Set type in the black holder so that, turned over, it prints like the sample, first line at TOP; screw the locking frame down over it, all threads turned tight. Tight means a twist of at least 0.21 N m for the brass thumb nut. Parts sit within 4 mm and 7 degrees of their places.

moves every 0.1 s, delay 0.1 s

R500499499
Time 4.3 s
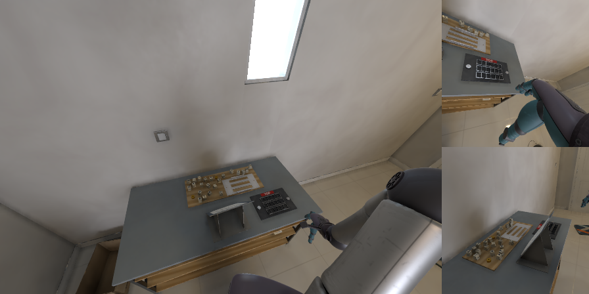C539 R608694327500600500532500595096t515488623i521606624m504606625r487607622l472604602e589557285 E519539

R500482499
R499454500
R499435499
R499433498
R500449497
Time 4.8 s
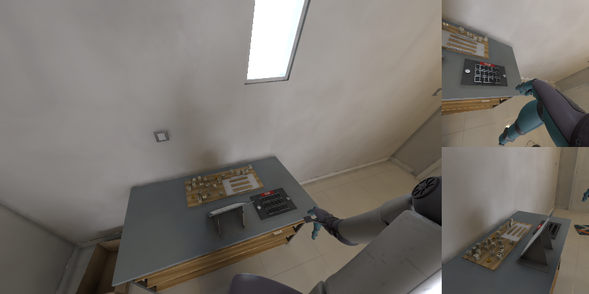C539 R608677328500600500532500595096t515488623i521606624m504606625r487607622l472604602e583545269 E519539

R501469499
R501485499
hold
R500498500
hold
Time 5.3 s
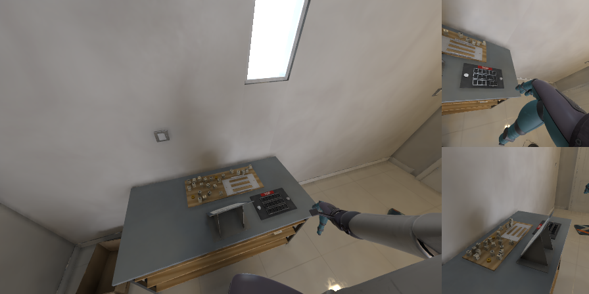C539 R608669327500600500532500595096t515488623i521606624m504606625r487607622l472604602e582542259 E519539

hold
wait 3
R499500498
hold
R499499498
hold
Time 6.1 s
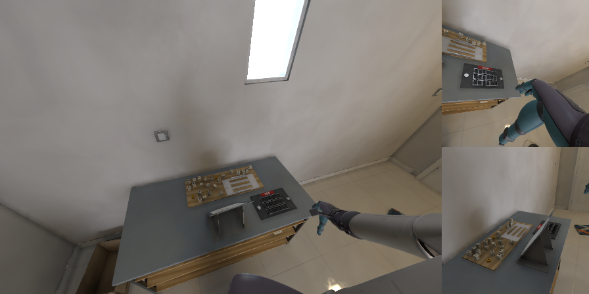C539 R608669327500600500532500595096t515488623i521606624m504606625r487607622l472604602e582542259 E519539

hold
hold
B500500501
B503500508
B507501520
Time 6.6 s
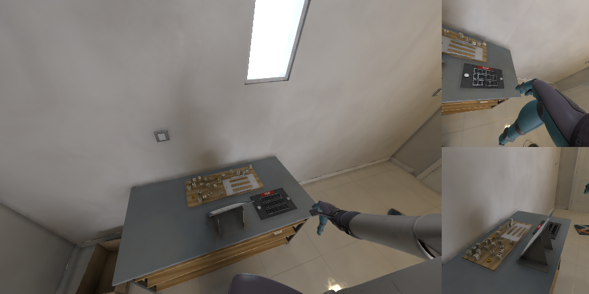C539 R608669327500600500532500595096t515488623i521606624m504606625r487607622l472604602e582542259 E519539

B512503534
B516504546
B520504557
B523505566
B525506573
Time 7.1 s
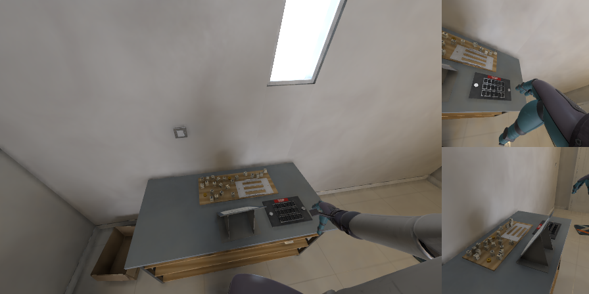C539 R608669327500600500532500595096t515488623i521606624m504606625r487607622l472604602e582542259 E519539

B527506577
B527506578
B527507577
B525507573
B523506567
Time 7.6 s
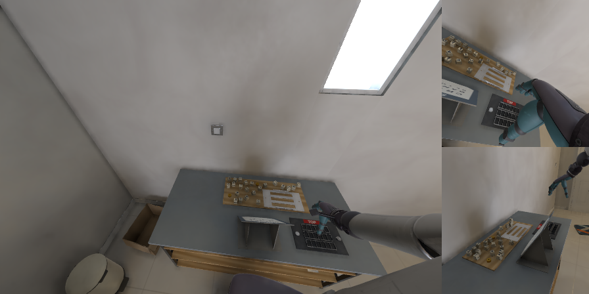C539 R608669327500600500532500595096t515488623i521606624m504606625r487607622l472604602e582542258 E519539

B520504558
B516503548
B512502536
B507502522
hold
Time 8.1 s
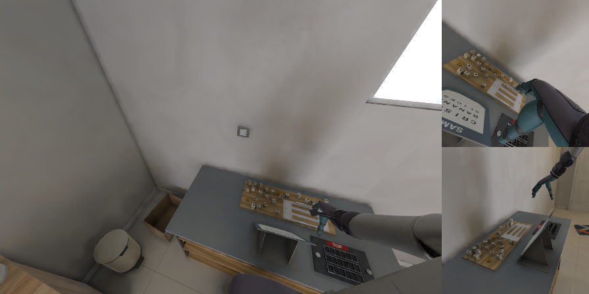C539 R608669327500600500532500595096t515488623i521606624m504606625r487607622l472604602e582542258 E519539

hold
hold
hold
hold
hold
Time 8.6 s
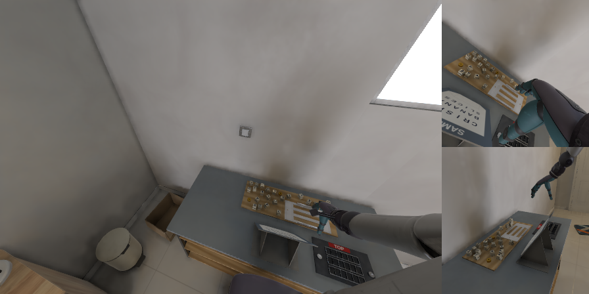C539 R608669327500600500532500595096t515488623i521606624m504606625r487607622l472604602e582542258 E519539

hold
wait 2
Ri501500500r500489501l500498501
Ri502500500m501500500r500458494l502476507
Rm502500500r502436467l506446496
Ri502500500m502500500r503449447l507439468
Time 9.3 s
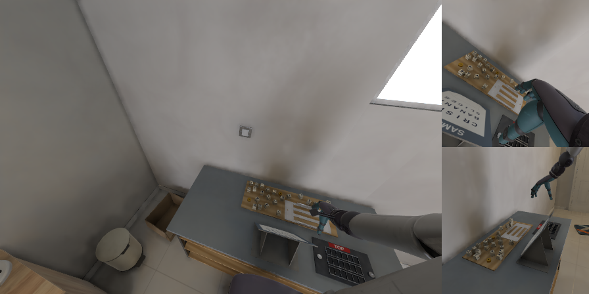C539 R608669327500600500532500595096t515488623i523605624m505606625r488563614l474578609e582542258 E519539

Rr502476456l504462454
Rl502488463
Rl500500483
Rt500501500i500499500m500499500r500501495l501500494
R497502501497500501500t500512501i500485501m500488500
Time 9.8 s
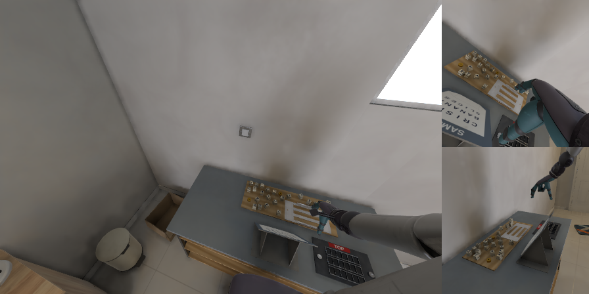C539 R608669327500600500532500595096t515488623i524605624m506606625r490540569l478539560e582542258 E519539

R496501504494500502500
R495500508491501503500t500514501i500487500m500488500e543520469
R496497509490501503500t500512500i500489500m500488500e543524472
R494500510489501504500t500513500i500488500m500488500
R492512511487500505500t500513500i500488500m500488500
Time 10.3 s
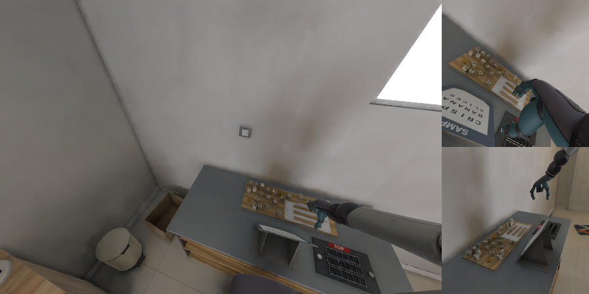C539 R606669330496599488533513594062t515508624i524583625m506586625r490540566l479539559e595549250 E519539

R491523511487500505500t500512500i500488500m500488500
R493522508490500504500t500510500i500493500m500488500
Rt500509500i500495500m500493500
Rt500502500i500497500m500495500
Rt500503500i500497500m500497500
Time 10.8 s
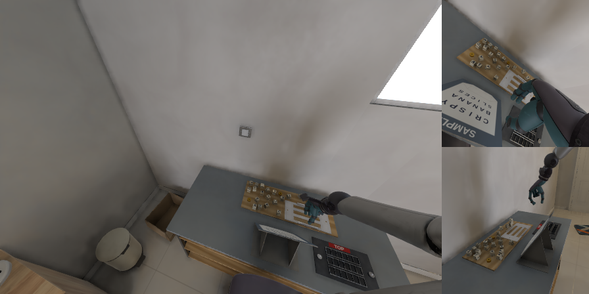C539 R604675332491597475532526591034t515523624i524571625m506572625r490540566l479539559e603556256 E519539

Rt500503499m500497499
Rt501512497i499494499m500493498r500500497l500501498
Rt500504499i500498499m500498499r500500499l500501500
Rt500498501i500501500m500501501r500500501l500500501
hold
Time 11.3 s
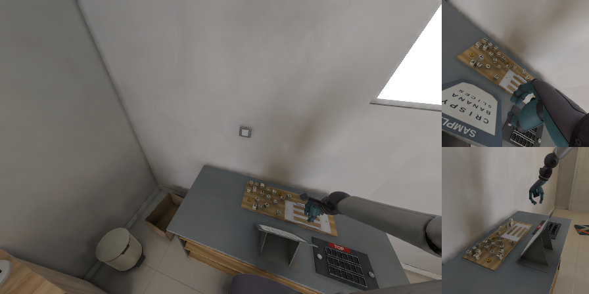C539 R604675332491597476532526591024t515528623i524567625m506567624r490540565l479539559e603556256 E519539

Rr500500501
E491501
E467503
E433507
E400510
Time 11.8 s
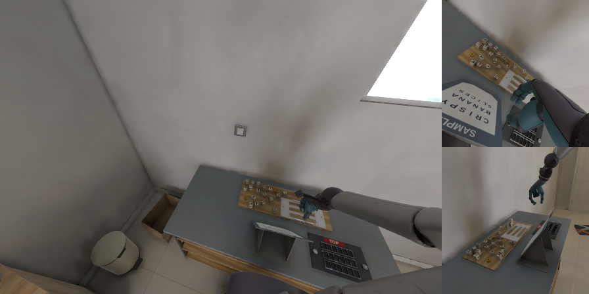C540 R592675343494597475522526594029t515525624i524569625m506569625r490540566l479539560e599556267 E512540

E377513
E368513
E375512
E398510
E434507
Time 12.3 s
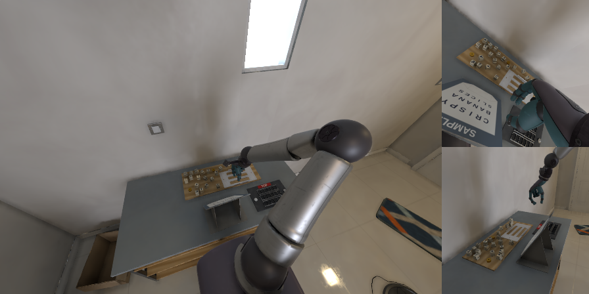C544 R506674377510597476462526589029t515525624i524569625m506569625r490540566l479539560e557554320 E476544

hold
hold
hold
hold
hold
hold
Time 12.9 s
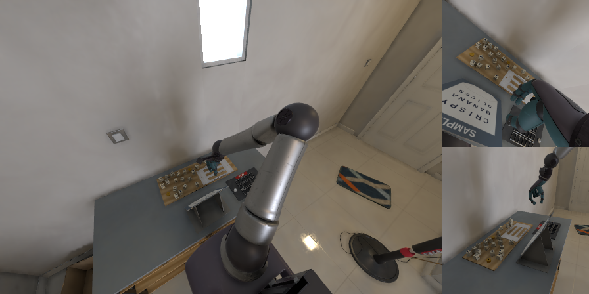C544 R489674377513597477452526584029t515525624i524569625m506569625r490540566l479539560e546554326 E469544

R495473500501501500500
R489447501501503500500e505483473
R477428504503506501500e498476466
R465427505503508502500e487477471
R450433509504511502500e472479481
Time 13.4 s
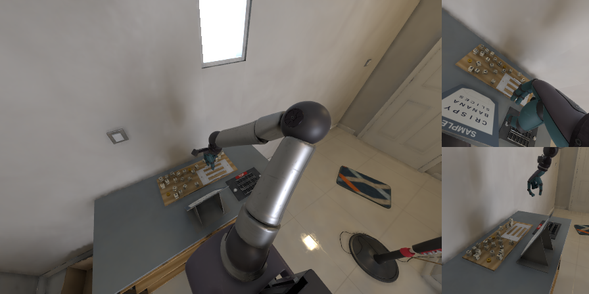C544 R483654378511597479456523587030t515525624i524569625m506569625r490540566l479539560e545547317 E469544

R440441511505513502500e462483491
R434452512506514502500e457488500
R433463512507515503500e455493508
R433476512507515503500e453500515
R433487512507515502500e451506521
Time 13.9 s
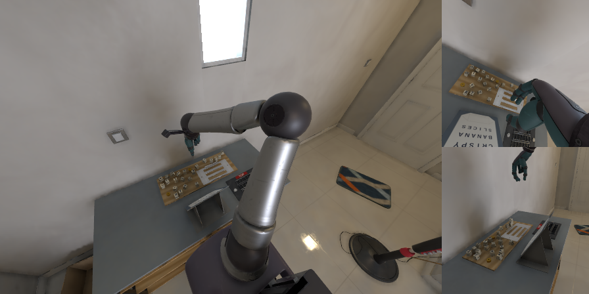C544 R456635384504599486474515596030t515525624i524569625m506569625r490540566l479539560e529543317 E469544

R433494512507515501500e448512525
R433497512507515501500e445516526
R434499512507515501500e444520524
R437499511507515501500e443523522
R445500510507513500500
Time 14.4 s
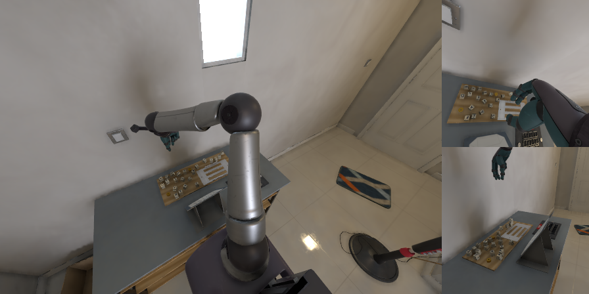C544 R428634390500600494496506600030t515525624i524569625m506569625r490540566l479539560e506549327 E469544

R455499508506511500500
R470500505504507500500
R483499502
R493499501501502500500
hold
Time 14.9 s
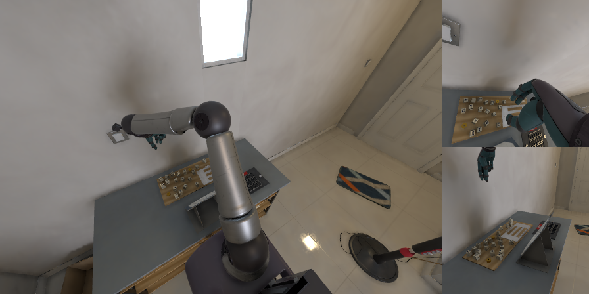C544 R415634392500600500506500600030t515525624i524569625m506569625r490540566l479539560e494555330 E469544

hold
hold
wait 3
R503499500
hold
hold
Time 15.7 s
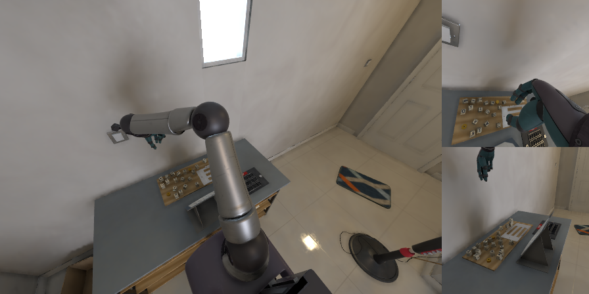C544 R415634393500600500507500600030t515525624i524569625m506569625r490540566l479539560e493555331 E469544

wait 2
R502500499
R502502499e501504501
R502506499e501508501
R501510499e501512501
R501514500e500516501
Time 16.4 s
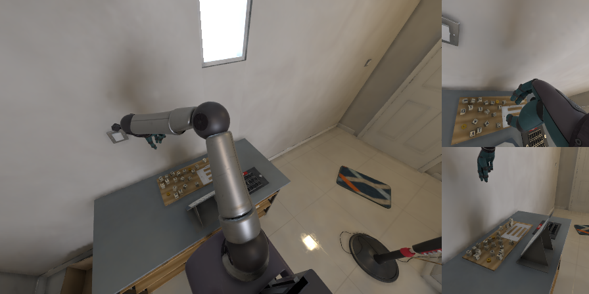C544 R415634393500600500507500600030t515525624i524569625m506569625r490540566l479539560e494555331 E469544

R501518500e500520501
R502522500e500523500
R502526499e500526500
R502529499e500528501
R501531499e499529501
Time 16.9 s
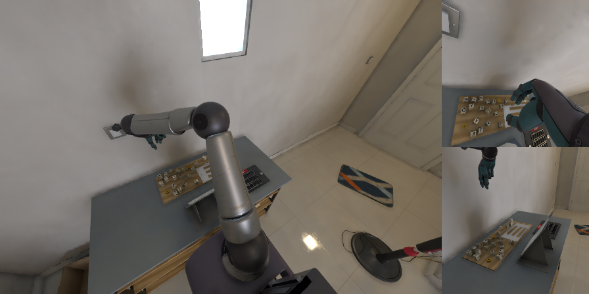C544 R415635393500600500507500600030t515525624i524569625m506569625r490540566l479539560e494556331 E469544

R501531500e499529501
R501528500e499528501
R501526499e500527501
R502525499e500526500
R502525499e500526500
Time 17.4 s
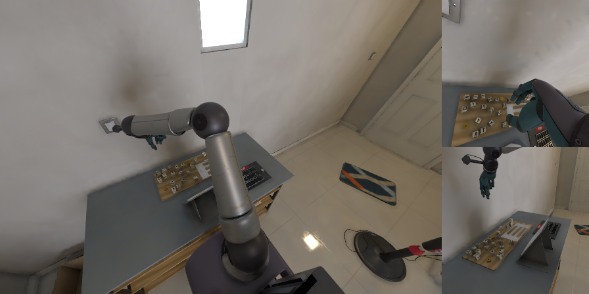C544 R415636393500600500507500600030t515525624i524569625m506569625r490540566l479539560e493556331 E469544

R502524500e500526500
R501523499e500526500
R501525500e500527501
R501525499e500527501
R501525500e500527501
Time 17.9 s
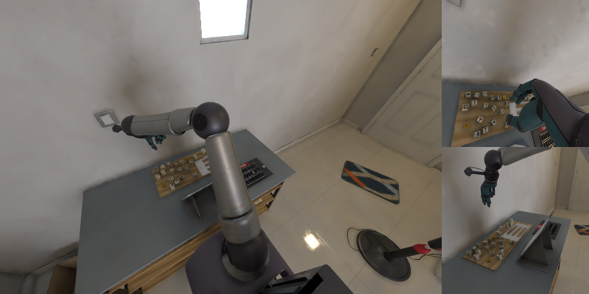C544 R415636393500600500507500600030t515525624i524569625m506569625r490540566l479539560e493556331 E469544

R501524500e500526500
R502524500e500526500
R502524499e500526500
R502526499e500527500
R501527499e500528501
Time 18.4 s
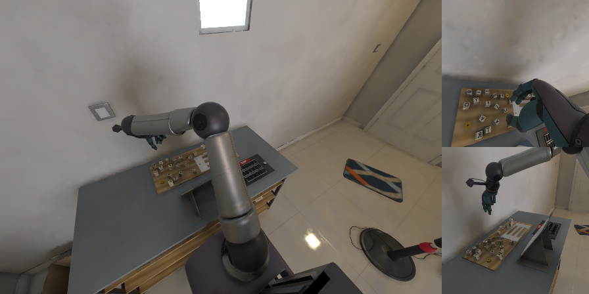C544 R415635393500600500507500600030t515525624i524569625m506569625r490540566l479539560e493556331 E469544

R501527500e500528501
R501525500e500527501
R501524500e500526500
R501524499e500526500
R501525499e500526500
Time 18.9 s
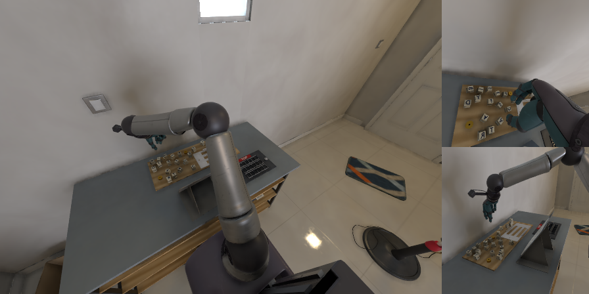C544 R415636393500600500507500600030t515525624i524569625m506569625r490540566l479539560e493556331 E469544

R501525499e500526500
R502526500e500526500
R502525500e500526500
R501524500e501526500
R501525499e500526501
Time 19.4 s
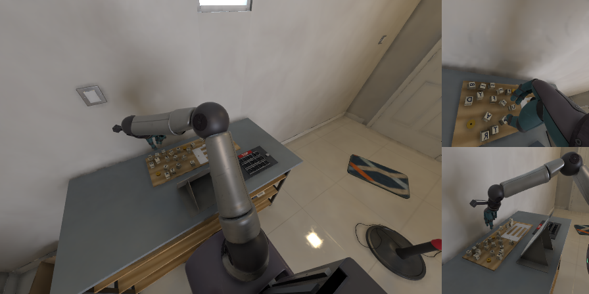C544 R415636393500600500507500600030t515525624i524569625m506569625r490540566l479539560e493556331 E469544

R501524499e500526501
R501525499e500526501
R501525500e500526500
R501525500e500526500
R501524500e500526500
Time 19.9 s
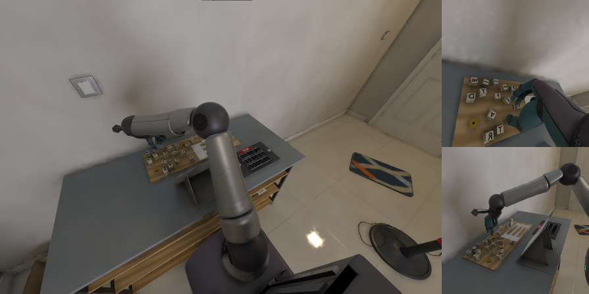C544 R415636393500600500507500600030t515525624i524569625m506569625r490540566l479539560e493556331 E469544

R501524500e501526500
R501524499e501526500
R502525500e501526500
R501525499e500526500
R501524500e500526500
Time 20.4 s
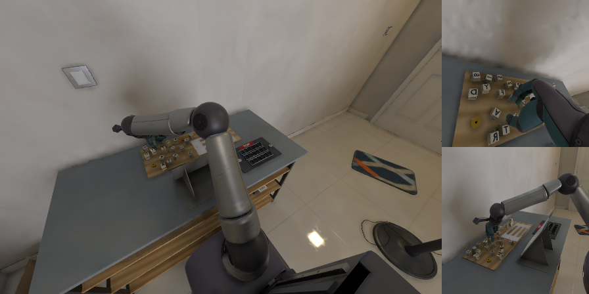C544 R415636393500600500507500600030t515525624i524569625m506569625r490540566l479539560e493556331 E469544

R501524499e500526500
R501522500e501526500
R501519500e502525499
R501515500e501520499
R501511499e501514500
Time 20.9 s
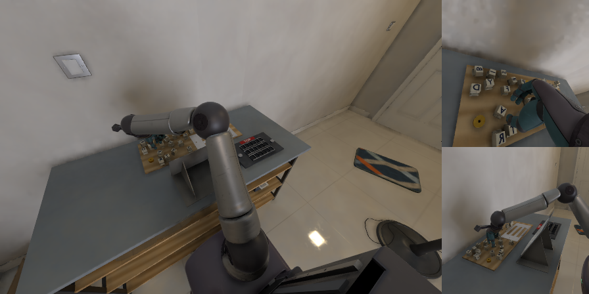C544 R415634393500600500507500600030t515525624i524569625m506569625r490540566l479539560e493556331 E469544

R501506499e501508500
hold
hold
R501500500
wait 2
R500509501
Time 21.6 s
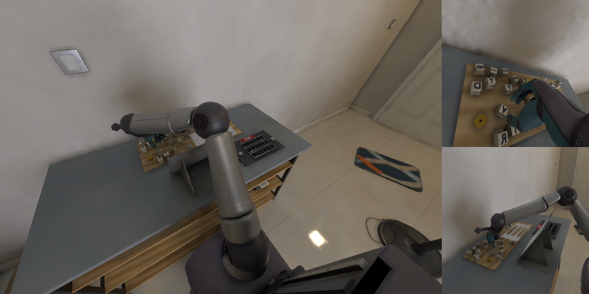C544 R415634393500600500507500600030t515525624i524569625m506569625r490540566l479539560e493556331 E469544

R499519501501500501500
R499527502
R499528501
R500522501
R501516500
